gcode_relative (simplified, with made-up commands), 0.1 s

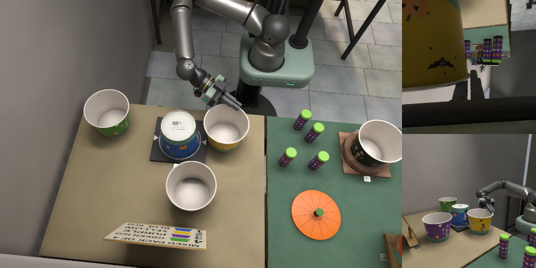R 369 -136 127, 42 86 -31, -91 40 -12, 5. Base. Camera 925 -237 1011, -44 -2 -90, -8 100 2

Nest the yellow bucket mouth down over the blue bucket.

G91 G1 X0.0 Y0.0 Z0.0 A0.0 B0.0 C0.0 S3.9
